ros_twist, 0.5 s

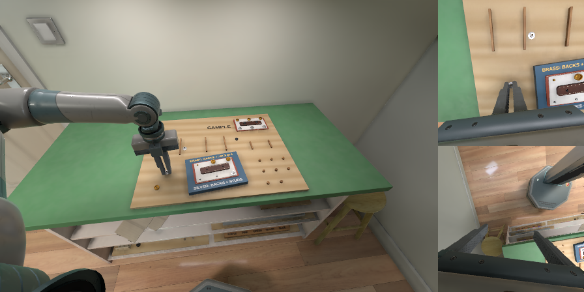R 347 -492 319, 0 0 -100, 0 100 0, 128. L 472 290 39, 1 0 -100, 42 -91 0, 10. Base. Head 12 44. Camera 134 17 544, 70 15 -70, 22 -98 0

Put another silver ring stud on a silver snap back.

right_twist: {linear: {x: 0.000, y: 0.000, z: 0.000}, angular: {x: 0.00, y: 0.00, z: 0.00}}
right_gripper: {position: 0.128}
left_twist: {linear: {x: -0.011, y: -0.152, z: 0.085}, angular: {x: 0.00, y: 0.00, z: 0.00}}
left_gripper: {position: 0.000}
cmd_vel: {linear: {x: 0.000, y: 0.000}, angular: {z: 0.000}}
head: {pan: 0.00, tilt: 0.00}
